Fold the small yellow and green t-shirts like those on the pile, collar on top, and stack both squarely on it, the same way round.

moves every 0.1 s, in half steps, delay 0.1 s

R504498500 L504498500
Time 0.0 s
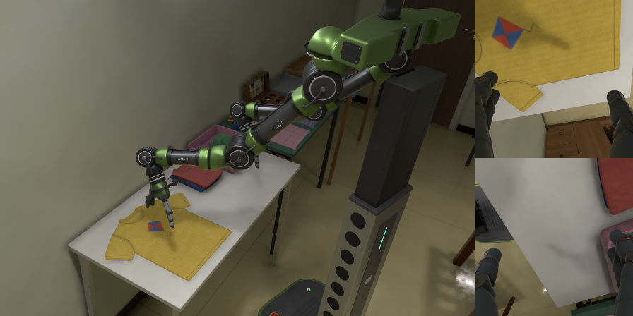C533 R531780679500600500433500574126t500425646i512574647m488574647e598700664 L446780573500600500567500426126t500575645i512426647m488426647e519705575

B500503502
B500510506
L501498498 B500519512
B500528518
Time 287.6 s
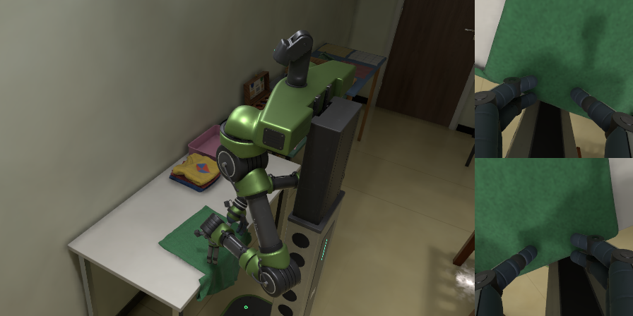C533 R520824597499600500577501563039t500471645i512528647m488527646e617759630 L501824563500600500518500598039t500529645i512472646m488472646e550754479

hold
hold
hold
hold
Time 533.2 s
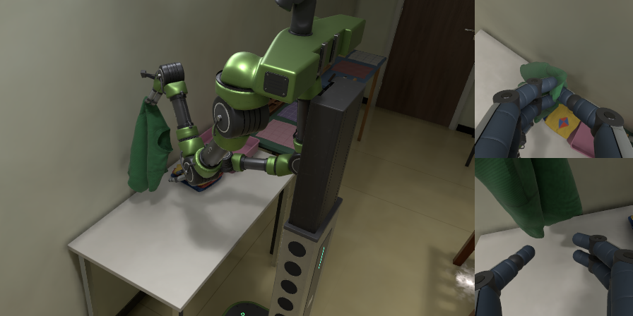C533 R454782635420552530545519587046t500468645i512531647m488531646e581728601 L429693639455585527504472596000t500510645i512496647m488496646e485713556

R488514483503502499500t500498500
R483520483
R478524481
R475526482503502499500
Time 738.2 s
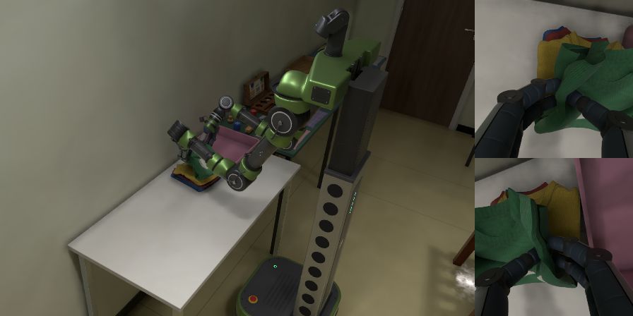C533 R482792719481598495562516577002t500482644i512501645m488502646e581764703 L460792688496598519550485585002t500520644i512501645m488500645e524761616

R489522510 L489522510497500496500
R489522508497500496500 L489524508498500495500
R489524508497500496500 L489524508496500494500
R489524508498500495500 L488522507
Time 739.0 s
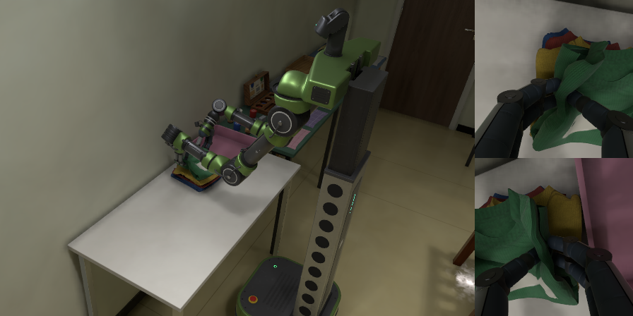C533 R478801722487599491563515576002t500482644i512501645m488502646e575761706 L456801691502599516549485586002t500520644i512501645m488500645e518758620

R496524503497500496500 L496524503495500496500
R499522502497500496500 L499522502497500496500
R499516502497500496500 L499516502497500496500
R499512502 L500512500499500497500
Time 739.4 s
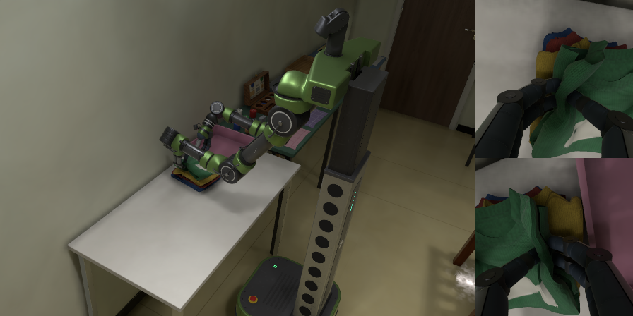C533 R477805723490599489564515575002t500482644i512501645m488502646e573760707 L455805692505599514549486586002t500520644i512501645m488500645e516756621

R500506500499500497500 L500506500
hold
R503500499
L503500499
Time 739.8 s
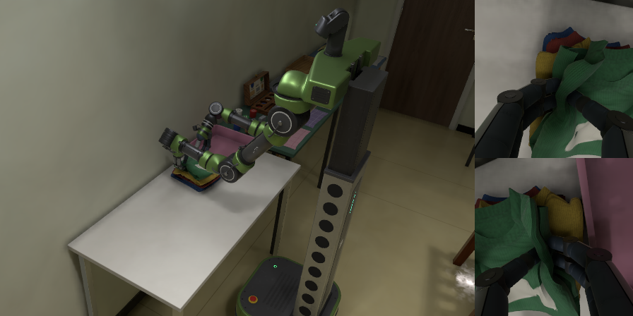C533 R477807723491599488564514575002t500482644i512501645m488502646e572759707 L455807692506599513549485586002t500520644i512501645m488500645e515755622

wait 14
R503500499
R504500500t500518492i500490494m500489494 L502500496t500484494i500508495m500509495
R506502501503500499500t500507498i500505499m500504499 L500500496498500499500t500493498i500493499m500494499
Rt500495501i500518501m500518501 L501502494497500501500t500503501i500479501m500481501
R505500503504500497500t500492501i500519501m500519501 L500500496496500503500t500506502i500477502m500478502
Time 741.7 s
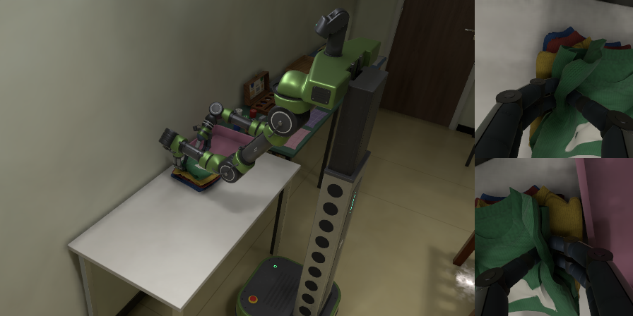C533 R477807723491599489564514575003t500483644i512503645m488503646e573759707 L455807692506599513549486586004t500519643i512498645m488498645e515755622

R504498502505500498500t500490502i500519501m500519501 L502500496496500503500t500508503i500480502m500479502
R504498502505500498500t500494500i500510500m500510500 L501498498495500502500i500491501m500490501
R503498499505500498500t500499500i500504500m500504500 L503498499495500502500t500501500i500498500m500497500
R503496499506500496500 L501496498494500504500m500501500
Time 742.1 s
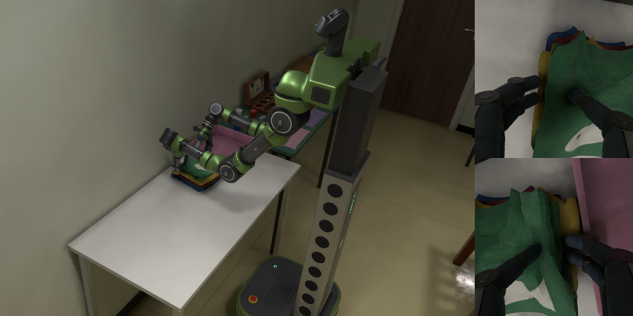C533 R478807723493599491564511576032t500474646i512524646m488524647e573760707 L455807691505599511549488587033t500526646i512475647m488475647e516755622

R503496499506500496500m500499500
R501496498506500496500 L501496498496500503500
R503496499 L503496499496500503500
R501496498505500498500 L503496499496500503500
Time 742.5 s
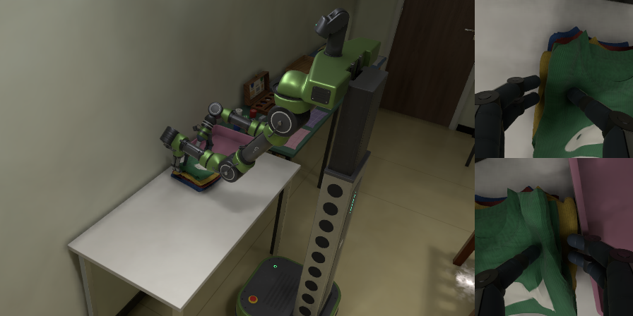C533 R478807723495600495565508576032t500475645i512524646m488524647e572759706 L454807691504600508549491587032t500525645i512476647m488476647e516755622

R503496499505500498500 L503498499496500503500
L503498499
L502498501497500501500
R503498499501500498500
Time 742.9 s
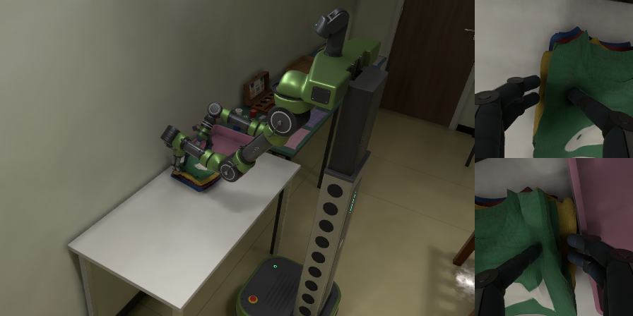C533 R478807723496600497565505576032t500475645i512524646m488524647e572759706 L454807691502600506549494587032t500525645i512476647m488476647e516755623

hold
hold
hold
hold
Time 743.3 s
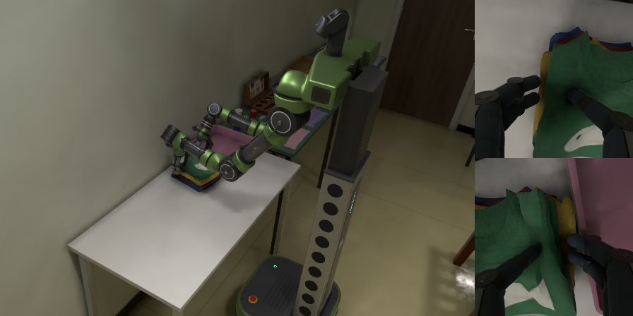C533 R478807723497600498565504576032t500475645i512524646m488524647e571759706 L454807691502600505549494587032t500525645i512476647m488476647e516755623

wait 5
R501496498 L503494499
R501492498 L503490499
R501486498 L503486499501500503500
R503480499 L503482499
R503476499502500501500 L503478499
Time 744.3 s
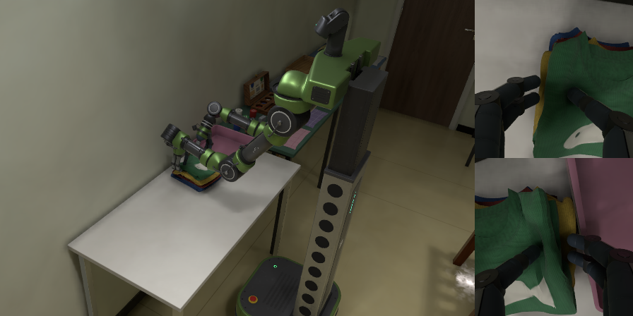C533 R478805723497600498565504576032t500475645i512524646m488524647e571759706 L454805691501600505549495587032t500525645i512476647m488476647e516755623

R501474498 L503472499500498500500
R501472498 L503470499502498501500
R501470498 L503470499501498503500
R501470498501500503500 L503470499
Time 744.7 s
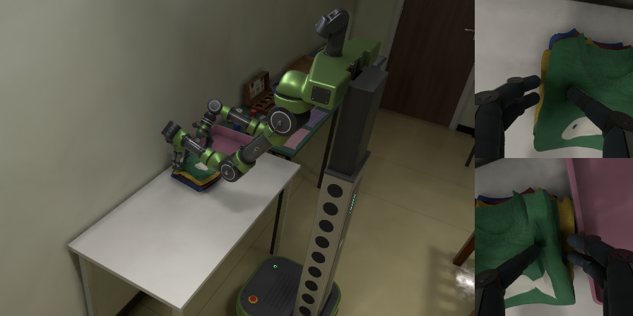C533 R478801723497600498565503576032t500475645i512524646m488524647e571759706 L455801691501600506548494587032t500525645i512476647m488476647e516755623

R501470498 L503472499
R503474499 L503474499
R503476499 L502476501502498501500
R501482498 L502480501
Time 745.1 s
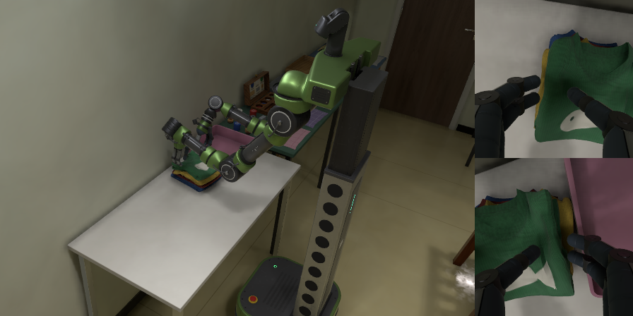C533 R478797723495600499565504576032t500475645i512524646m488524647e571759706 L455797691500600506548495588032t500525645i512476647m488476647e516756623

R501484498 L503484499
hold
hold
hold
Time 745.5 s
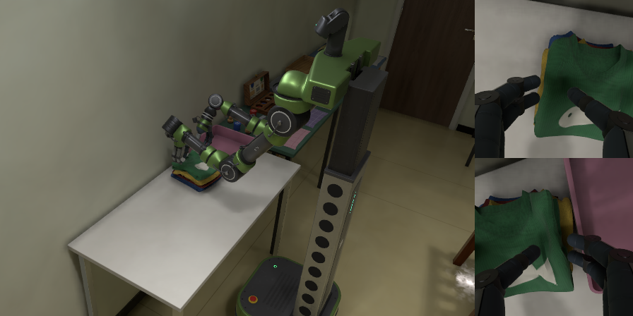C533 R478794723495600499565504576032t500475645i512524646m488524647e570759706 L455794691500600507547494588032t500525645i512476647m488476647e517756623

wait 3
R507494503t500492500i500508500m500508500 L501492494499500502500t500508500i500493500m500493500
R514488509502500501500t500484500i500516500m500516500 L500488485499498502500t500516500i500484500m500484500
R522480515503502504500t500478500i500522500m500523500 L499480473501496503500t500522500i500478500m500478500
R531474519t500483500 L500474462500494504500
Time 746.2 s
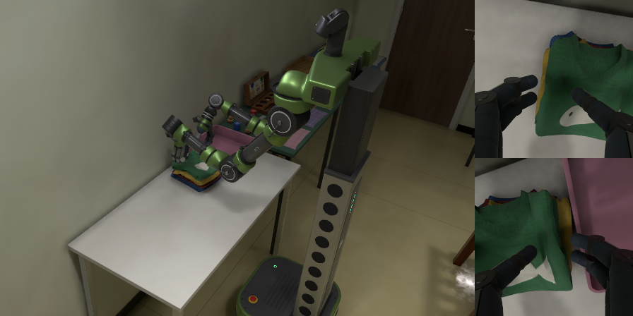C533 R478794724495600499565504576046t500468646i512531647m488531647e571759706 L455794690499600506547495588046t500533646i512469647m488469647e517756623

R539468525503502504500 L500466452500492504500
R545464527503504504500 L500464443500492504500
R548464529505504504500 L500464438500492504500m500498500
R550466530505504504500 L499466436500492504500i500499500
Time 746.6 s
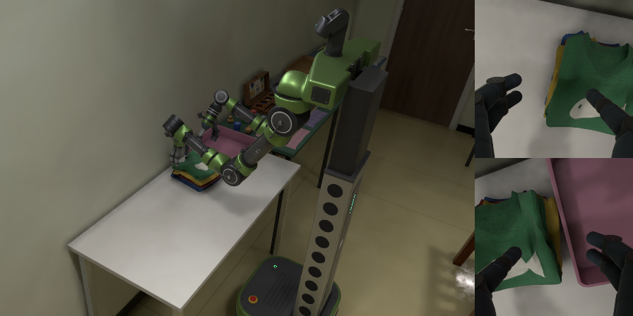C533 R484789728493600501566504575079t500451646i512547646m488548647e575761707 L454789683496600507544495590078t500548646i512453647m488453647e519758619

R552470531505504503500 L500468434500490504500
R552472531504504502500 L501472432500490504500
R553474529504504502500 L501474432500490504500
R553476529503504504500 L502476430500492504500
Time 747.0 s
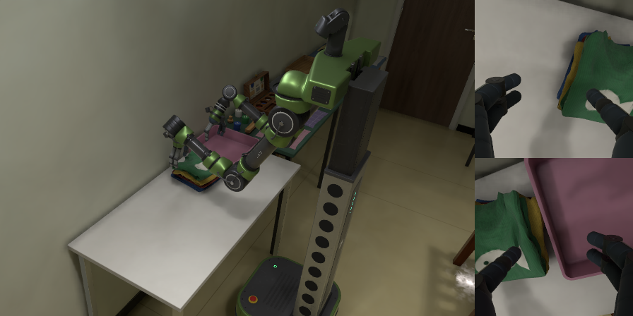C533 R492784733491600504567504574079t500451646i512547646m488548647e580763707 L454783672493600507539496592079t500549645i512453647m488452647e521761614

R554478527503504504500 L502476430500492504500
R555480530503506504500 L502478428500492504500
R554480527 L502480430501492503500
R554482527502506501500 L503484431501492503500
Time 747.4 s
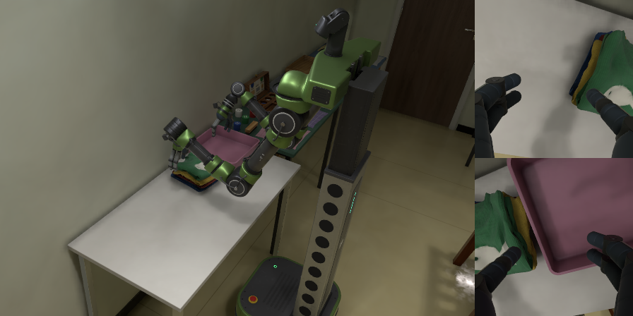C533 R501780738489599505569504572079t500451646i512547646m488548647e585765707 L454780660490599507534497594079t500549645i512453647m488452647e524763609

R548486525 L504486435501492503500
R545490521502504501500 L504488440499492502500
R536492517502504501500 L505492452499494502500
R528494511 L503494464499496502500
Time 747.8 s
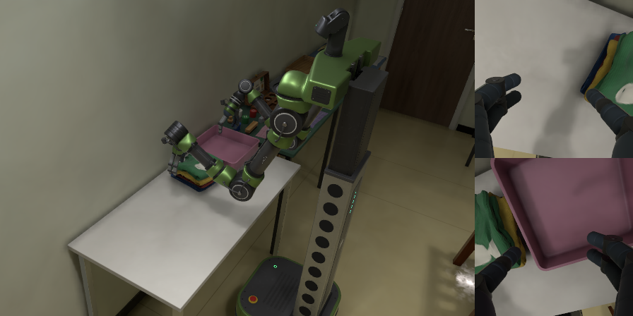C533 R509778742488599506571504570079t500451646i512547646m488548647e589766707 L454777649488599507530496595079t500549645i512453647m488452647e527765604

R516496508 L503496479
hold
hold
hold
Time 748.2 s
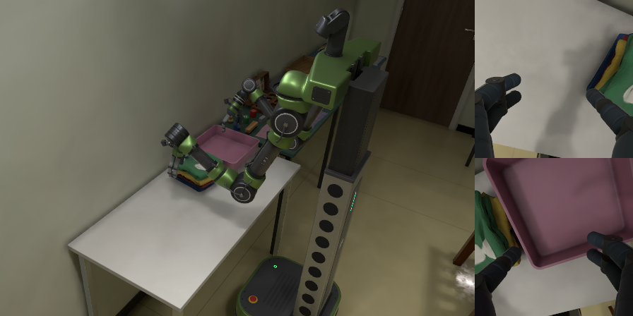C533 R512777744488599507572504569079t500451646i512547646m488548647e591766707 L454777645488599507528497596079t500549645i512453647m488452647e528765603

hold
hold
hold
hold
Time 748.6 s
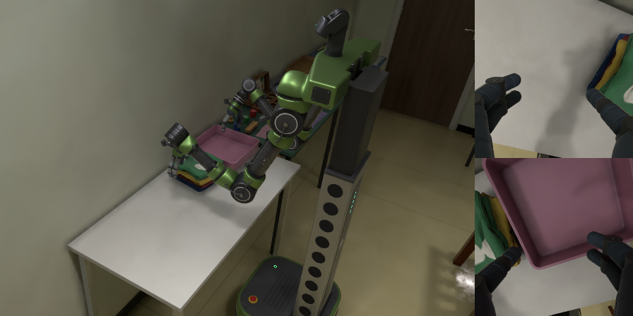C533 R512777744488599507572504569079t500451646i512547646m488548647e591766707 L454777645488599507528497596079t500549645i512453647m488452647e528765603

hold
hold
hold
hold
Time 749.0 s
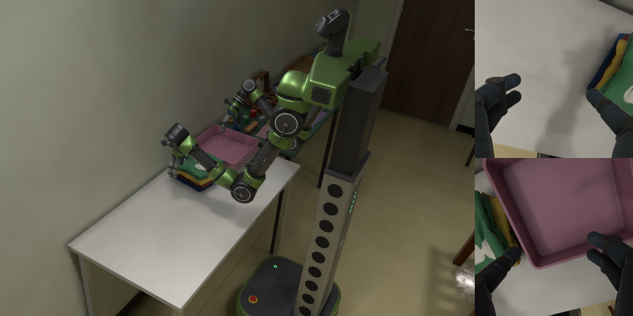C533 R512777744488599507572504569079t500451646i512547646m488548647e591766707 L454777645488599507529497596079t500549645i512453647m488452647e528765603

done
